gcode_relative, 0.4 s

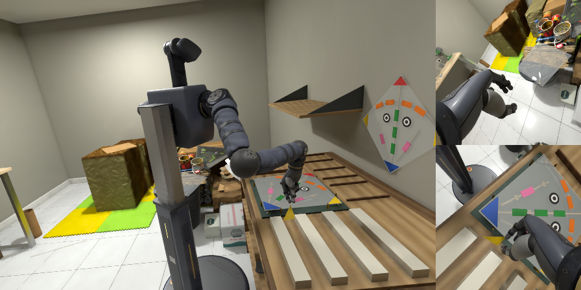R 152 -483 920, -41 -34 -85, 49 70 -52, 7, tips 15 31 124, 15 62 125, 6 43 74, -10 40 66, -21 39 60. L 400 439 1064, 0 0 -100, 0 -100 0, 33, tips 15 -23 125, 24 -71 126, 6 -71 125, -10 -40 66, -21 -39 59. Base. Camera -640 -823 1427, 71 65 -27, 65 -76 -11

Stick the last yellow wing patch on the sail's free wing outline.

T1 G91 G1 X4.6 Y5.6 Z-12.8 A-5.2 B-3.1 C-0.3 S6.7
